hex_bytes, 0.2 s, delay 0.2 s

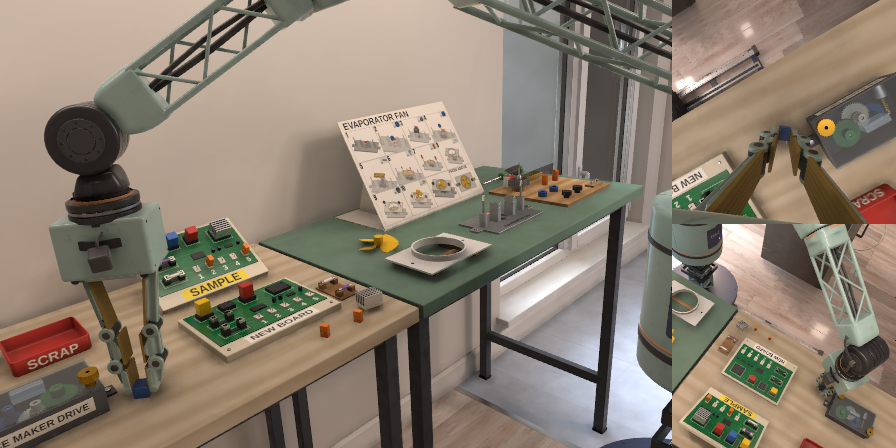R -314 418 659, 0 100 -2, -100 0 -6, 20. Base. Camera 446, -3 31 95, 100 8 0

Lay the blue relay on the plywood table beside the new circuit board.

8078016AB8007FF838FFF800800800
